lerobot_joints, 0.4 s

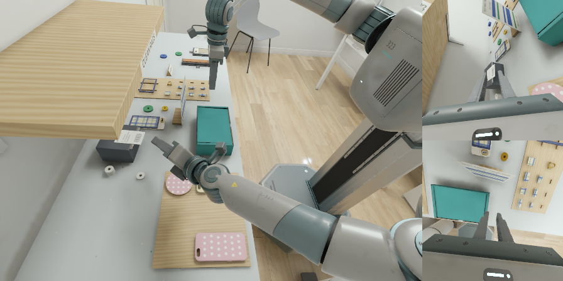R joints 106 29 -110 91 -76 78 57, 657 -156 962, 0 -1 -100, 1 -100 1, 22. L joints 82 42 -105 83 8 6 11, 825 138 924, 63 -70 -34, -52 -5 -85, 32. Torso joints 675. Base. Camera 718 538 1410, -8 -65 -75, -100 3 8
{"right_j1.pos": 105.9, "right_j2.pos": 28.7, "right_j3.pos": -110.1, "right_j4.pos": 90.6, "right_j5.pos": -76.3, "right_j6.pos": 78.1, "right_j7.pos": 57.4, "right_grip.pos": 17, "left_j1.pos": 82.3, "left_j2.pos": 42.4, "left_j3.pos": -105.1, "left_j4.pos": 83.1, "left_j5.pos": 7.7, "left_j6.pos": 5.7, "left_j7.pos": 11.5, "left_grip.pos": 25, "t1.pos": 674.8, "forward.pos": 0.0, "left.pos": 0.0, "turn_left.pos": 0.0}

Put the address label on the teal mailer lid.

{"right_j1.pos": 105.9, "right_j2.pos": 28.7, "right_j3.pos": -110.1, "right_j4.pos": 90.6, "right_j5.pos": -76.3, "right_j6.pos": 78.1, "right_j7.pos": 57.4, "right_grip.pos": 17, "left_j1.pos": 79.2, "left_j2.pos": 38.2, "left_j3.pos": -100.9, "left_j4.pos": 63.0, "left_j5.pos": 1.4, "left_j6.pos": 32.4, "left_j7.pos": 1.8, "left_grip.pos": 25, "t1.pos": 674.8, "forward.pos": 0.1, "left.pos": 0.0, "turn_left.pos": 0.0}
